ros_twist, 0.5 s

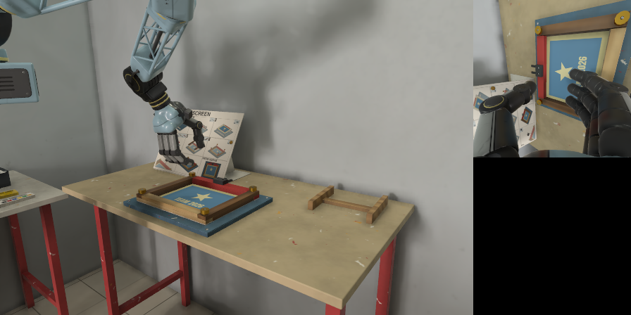R 574 52 186, 49 4 -87, -83 -30 -48, 60, tips 0 -42 176, 30 40 178, 0 41 178, -30 40 178. Camera 168 -948 433, 48 84 -25, 86 -50 -2

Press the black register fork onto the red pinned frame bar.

twist: {linear: {x: -0.005, y: -0.002, z: 0.001}, angular: {x: 0.00, y: -0.01, z: 0.00}}
gripper: {position: 0.060}
thumb: {thumb_x: 0.000, thumb_y: 0.000, thumb_z: 0.000}
index: {index_x: 0.000, index_y: 0.000, index_z: 0.000}
middle: {middle_x: 0.000, middle_y: 0.000, middle_z: 0.000}
ring: {ring_x: 0.000, ring_y: 0.000, ring_z: 0.000}
